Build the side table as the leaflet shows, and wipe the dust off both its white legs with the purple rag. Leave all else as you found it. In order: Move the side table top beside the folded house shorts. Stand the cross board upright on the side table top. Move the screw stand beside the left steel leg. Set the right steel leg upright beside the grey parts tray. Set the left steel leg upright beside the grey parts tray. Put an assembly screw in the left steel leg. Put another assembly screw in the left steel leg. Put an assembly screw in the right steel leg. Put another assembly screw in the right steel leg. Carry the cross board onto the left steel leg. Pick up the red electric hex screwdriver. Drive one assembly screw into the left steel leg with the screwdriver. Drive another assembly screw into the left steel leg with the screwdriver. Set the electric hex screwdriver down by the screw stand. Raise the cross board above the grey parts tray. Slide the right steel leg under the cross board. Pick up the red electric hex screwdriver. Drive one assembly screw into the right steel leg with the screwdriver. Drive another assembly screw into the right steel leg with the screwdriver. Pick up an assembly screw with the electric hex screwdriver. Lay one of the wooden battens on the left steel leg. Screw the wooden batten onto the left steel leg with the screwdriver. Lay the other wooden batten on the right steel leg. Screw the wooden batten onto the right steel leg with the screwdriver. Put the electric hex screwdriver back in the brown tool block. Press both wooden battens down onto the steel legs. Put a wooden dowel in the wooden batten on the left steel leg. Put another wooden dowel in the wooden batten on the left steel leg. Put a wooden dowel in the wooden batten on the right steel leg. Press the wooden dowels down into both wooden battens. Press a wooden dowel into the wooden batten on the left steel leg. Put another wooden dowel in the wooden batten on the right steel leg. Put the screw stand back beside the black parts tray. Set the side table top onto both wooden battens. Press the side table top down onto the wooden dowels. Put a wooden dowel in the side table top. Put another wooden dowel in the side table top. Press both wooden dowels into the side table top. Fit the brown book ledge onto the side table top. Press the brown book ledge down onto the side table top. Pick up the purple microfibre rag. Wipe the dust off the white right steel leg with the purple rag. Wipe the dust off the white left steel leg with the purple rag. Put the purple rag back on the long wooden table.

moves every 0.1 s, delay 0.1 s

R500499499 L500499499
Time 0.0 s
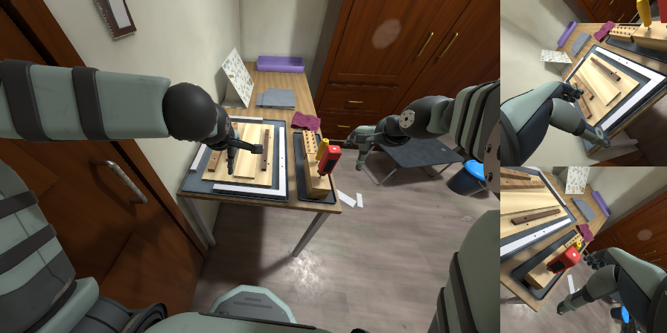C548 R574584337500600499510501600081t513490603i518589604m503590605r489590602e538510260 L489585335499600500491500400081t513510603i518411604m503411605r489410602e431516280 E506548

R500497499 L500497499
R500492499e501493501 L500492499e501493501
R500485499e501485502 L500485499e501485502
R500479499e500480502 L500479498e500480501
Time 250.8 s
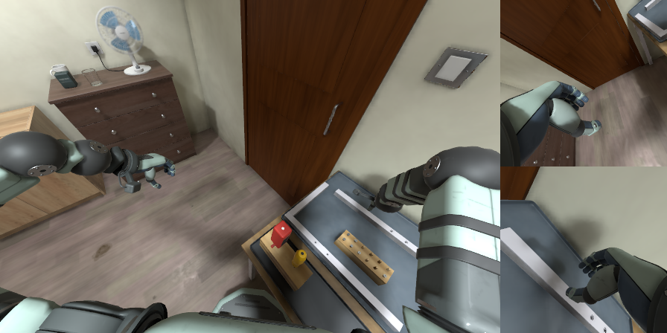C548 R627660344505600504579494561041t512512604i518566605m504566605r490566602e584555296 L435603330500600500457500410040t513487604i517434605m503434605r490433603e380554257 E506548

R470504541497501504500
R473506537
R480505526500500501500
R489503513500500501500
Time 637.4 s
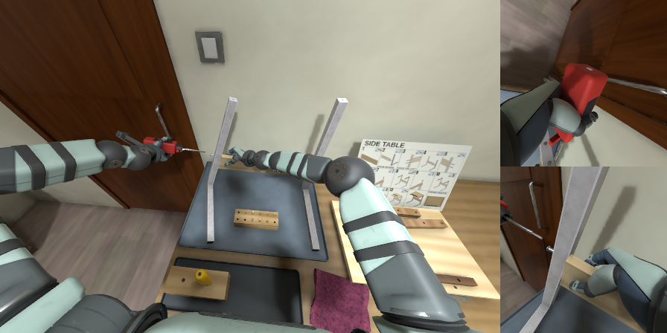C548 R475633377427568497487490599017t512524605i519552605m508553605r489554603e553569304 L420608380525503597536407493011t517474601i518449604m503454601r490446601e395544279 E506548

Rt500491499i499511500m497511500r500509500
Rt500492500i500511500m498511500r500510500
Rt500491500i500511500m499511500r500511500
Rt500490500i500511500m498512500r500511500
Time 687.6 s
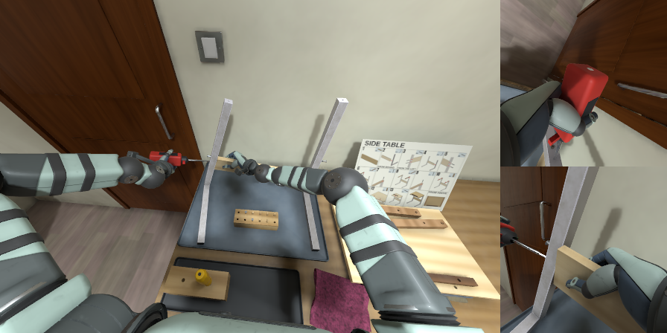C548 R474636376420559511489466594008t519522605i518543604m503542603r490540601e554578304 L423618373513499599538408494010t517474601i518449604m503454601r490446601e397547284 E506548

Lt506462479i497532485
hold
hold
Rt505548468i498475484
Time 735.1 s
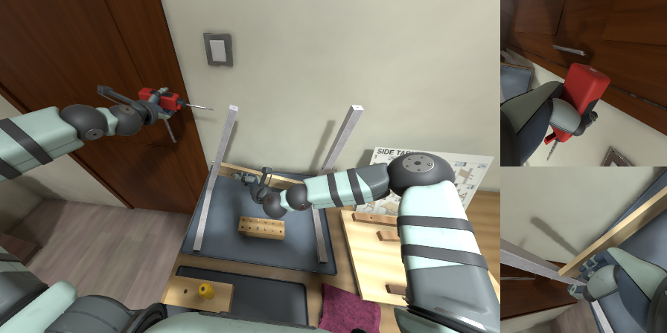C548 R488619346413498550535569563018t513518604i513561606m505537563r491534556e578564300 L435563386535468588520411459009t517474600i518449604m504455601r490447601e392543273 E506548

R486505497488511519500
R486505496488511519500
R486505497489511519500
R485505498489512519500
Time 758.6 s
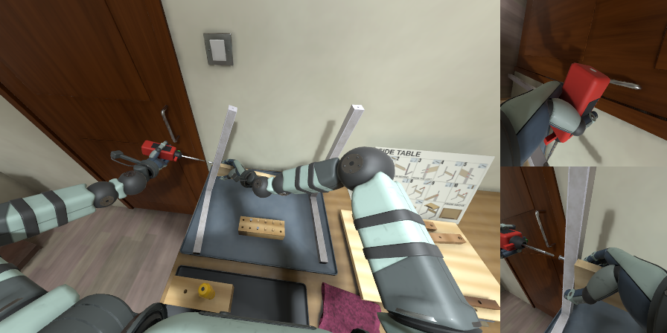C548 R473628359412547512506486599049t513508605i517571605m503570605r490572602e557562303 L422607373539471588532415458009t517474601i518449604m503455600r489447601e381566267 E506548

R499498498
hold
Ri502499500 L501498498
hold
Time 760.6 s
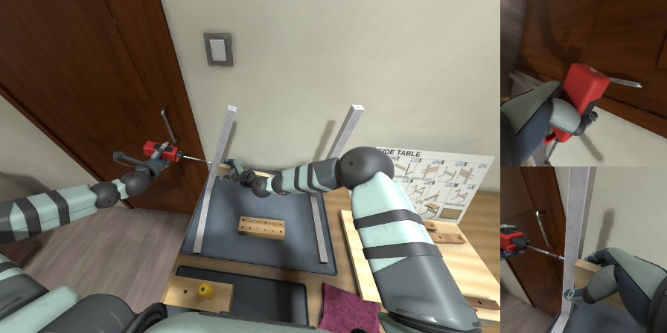C548 R473628359412547512506486599050t513508605i518571605m503570605r490572602e556562303 L423607373538471588532415458009t517474601i518449604m504454602r489447601e381566268 E506548

L503499498
L503499499
Ri502497500 L504499499
L504499498m500503498
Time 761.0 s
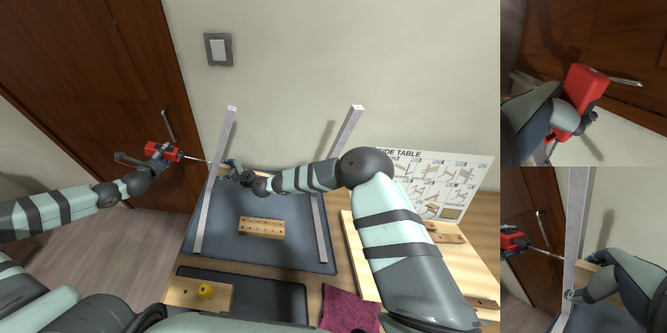C548 R473628359412547512506486599050t513508605i518571605m503570605r490572602e556562303 L424608373539471588532415458009t517474601i518449604m504454602r489447601e382565269 E506548

L503499498
L502498498
Ri501496500 L502498498
hold
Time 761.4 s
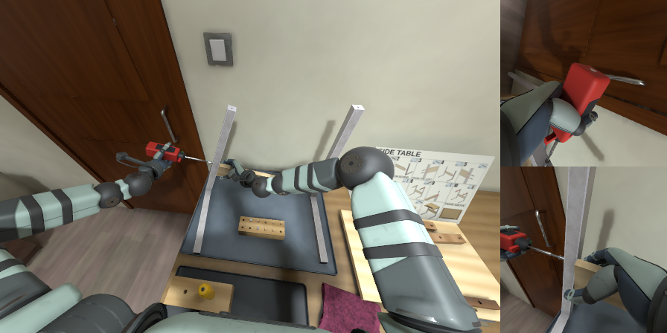C548 R473628359412547512506486599049t513508605i518571605m503570605r490572602e556562303 L425608373538471588532415458009t517474601i518449604m504455601r489447601e382565270 E506548

L503498498
L502498498500499500500
hold
hold
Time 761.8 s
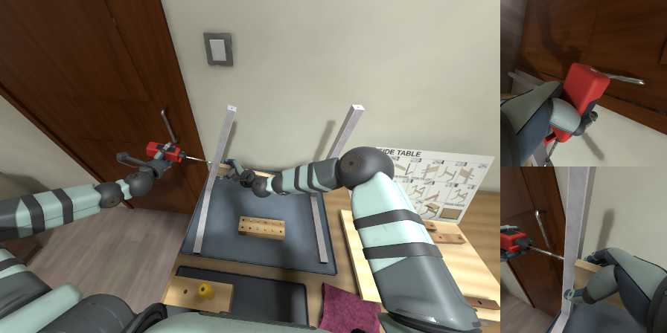C548 R473628359412547512506486599049t513508605i518571605m503570605r490572602e556562303 L426608373538471588532415458009t517474601i518449604m504455601r489447601e382565270 E506548

Ri500497500
hold
hold
hold
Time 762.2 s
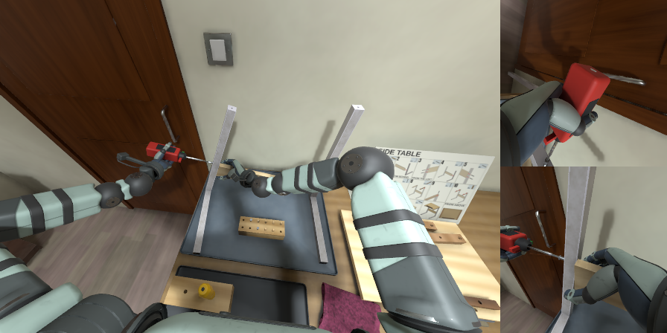C548 R473628359412547512506486599049t513508605i517571605m503570605r490572602e556562303 L426608373538471588532415458009t517474601i518449604m504455601r489447601e382565270 E506548

hold
L500498499
L499498499
L498497498
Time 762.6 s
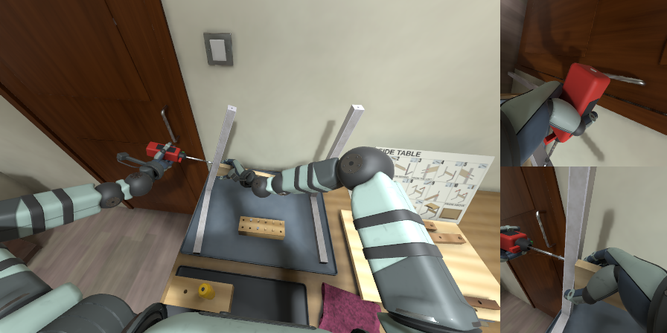C548 R473628359412547512506486599049t513508605i517571605m503570605r490572602e556562303 L426608373538471588532415458009t517474601i518449604m504455601r489447601e382565270 E506548

Ri501496500 L497497498
L497497498
L497496499
L497496499
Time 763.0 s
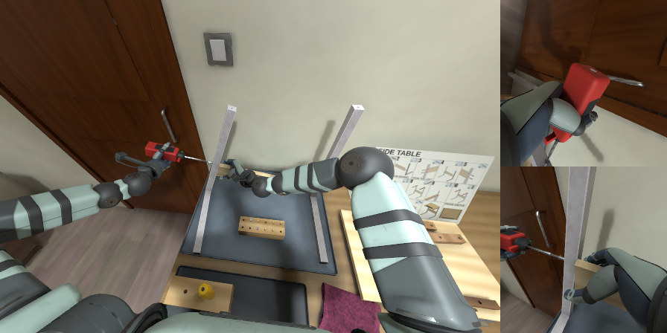C548 R473628359412547512506486599049t513508605i517571605m503570605r490572602e556562303 L424608373538471588532415458009t517474601i518449604m504455601r489447601e382565269 E506548

L497497498
L497498498
L499497498
L500497498
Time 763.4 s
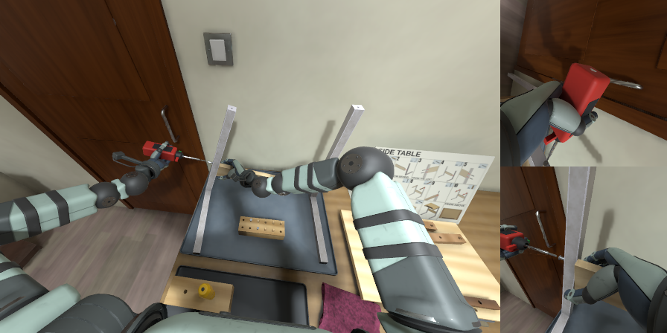C548 R473628359412547512506486599049t513508605i517570605m503570605r490572602e556562303 L422607373538471588532415458009t517474601i518449604m504455601r489447601e381566268 E506548

hold
hold
Ri502497500
hold
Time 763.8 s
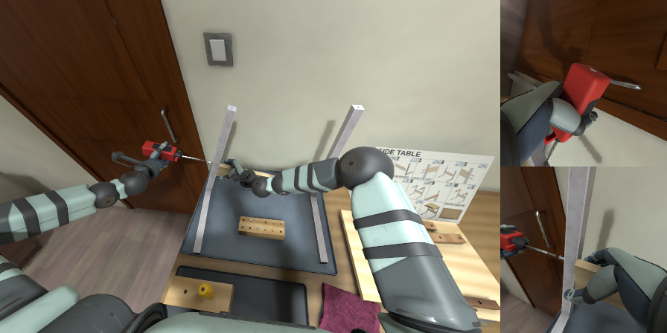C548 R473628359412547512506486599049t513508605i518570605m503570605r490572602e556562303 L422607373538471588532415458009t517474601i518449604m504455601r489447601e381566268 E506548

hold
Ri501497500
hold
hold
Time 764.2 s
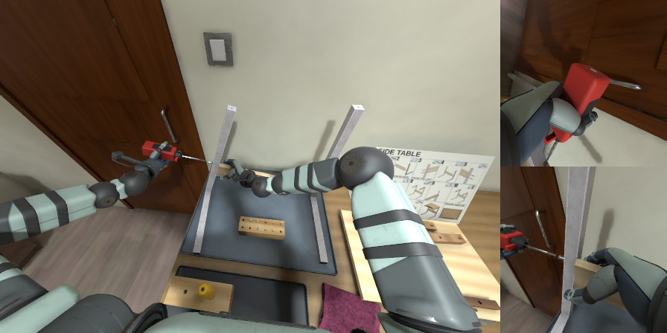C548 R473628359412547512506486599049t513508605i518570605m503570605r490572602e556562303 L422607373538471588532415458009t517474601i518449604m504455601r489447601e381566268 E506548

hold
hold
hold
R501498498
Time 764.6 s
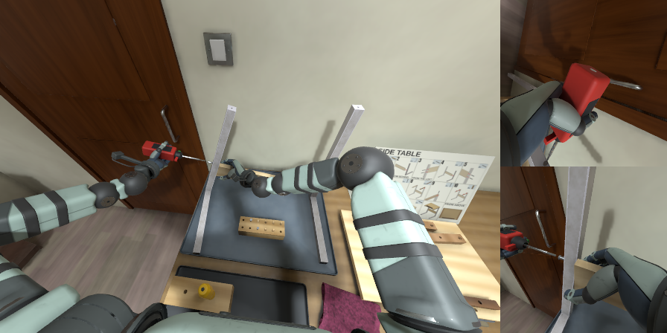C548 R473628359412547512506486599049t513508605i518570605m503570605r490572602e556562303 L422607373538471588532415458009t517474601i518449604m504455601r489447601e381566268 E506548

R502499498i500497500
R504499498
R506499497
R507499497
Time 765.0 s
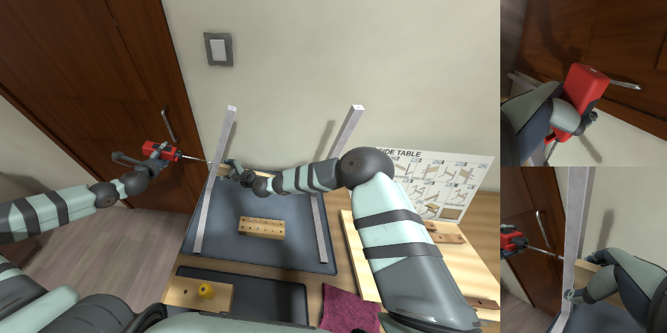C548 R473628358412547512506486599049t513508605i518570605m503570605r490572602e557562303 L422607373538471588532415458009t517474601i518449604m504455601r489447601e381566268 E506548

R506498497
R502498497
R499498497i500499500
R498498497
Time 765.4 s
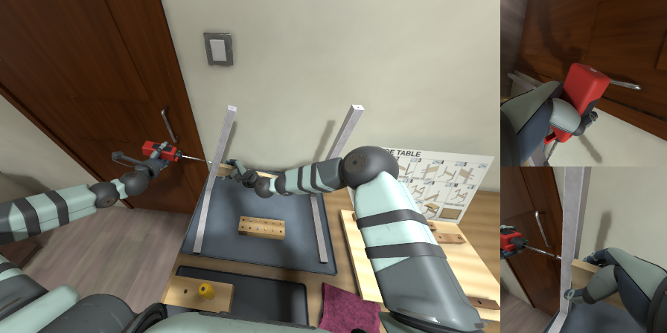C548 R475628358412547512506486599049t513508605i518569605m503571605r490572602e558561303 L422607373538471588532415458009t517474601i518449604m504455601r489447601e381566268 E506548

R498498498i500500499
R497498498m501500500
R498498498
R499498498i499500501
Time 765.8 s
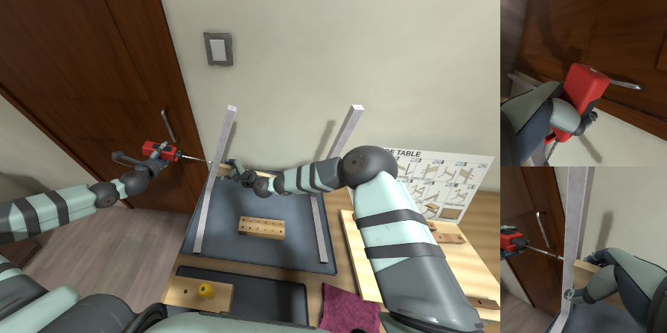C548 R473627358412547512506486599049t513508605i518570605m503571605r490572602e557561303 L422607373538471588532415458009t517474601i518449604m504455601r489447601e381566268 E506548

hold
hold
hold
Rm499499500r500499500
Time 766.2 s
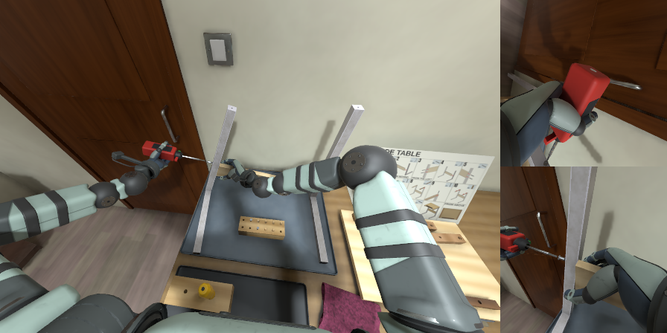C548 R473627358412547512506486599050t513508605i517570606m504571605r490572602e557561303 L422607373538471588532415458009t517474601i518449604m504455601r489447601e381566268 E506548

hold
hold
Ri501500500r500499499
hold
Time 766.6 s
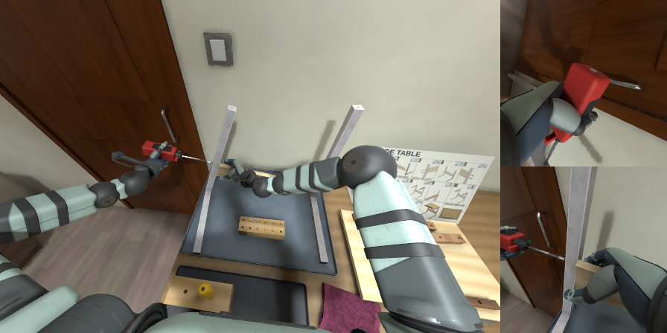C548 R473627358412547512506486599050t513508605i517570606m503571605r490572602e557561303 L422607373538471588532415458009t517474601i518449604m504455601r489447601e381566268 E506548

hold
Rr500499500
Rm501499500
Ri500500499
Rr500498500
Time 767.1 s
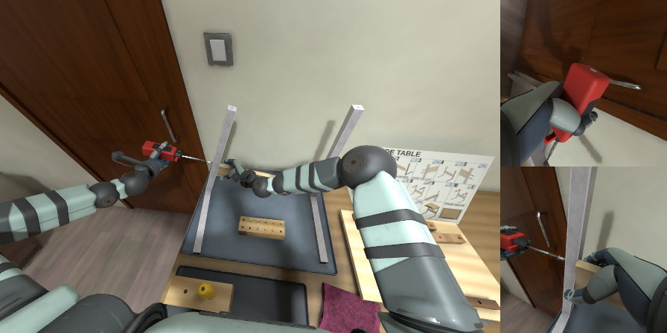C548 R473627358412547512506486599050t513508605i518570606m503571605r490571602e557561303 L422607373538471588532415458009t517474601i518449604m504455601r489447601e381566268 E506548

Rm500498500 L502498498
L503499498
Ri500500501r500499501 L504499498
L504499498
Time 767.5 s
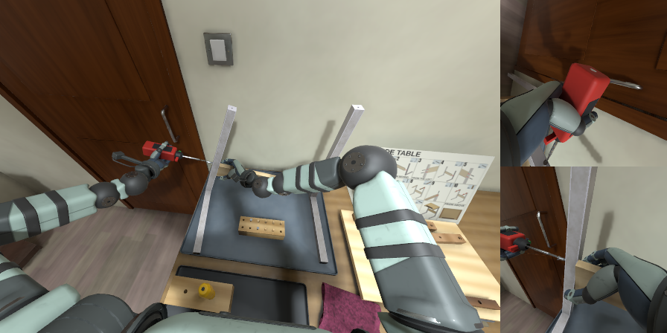C548 R473627358412547512506486599049t513508605i518570605m504571605r490571602e557561303 L423607373538471588532415458009t517474601i518449604m504455601r489447601e381566268 E506548

L504499498
L504499498
Rm500499499
L502499498
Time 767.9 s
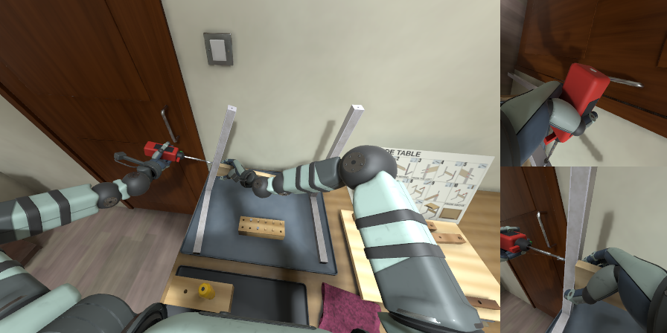C548 R473627358412547512506486599049t513508605i518571606m504571605r490571603e557561303 L424608373538471588532415458009t517474601i518449604m504455601r489447601e382566269 E506548

Rr500498499
hold
Ri500500499
hold
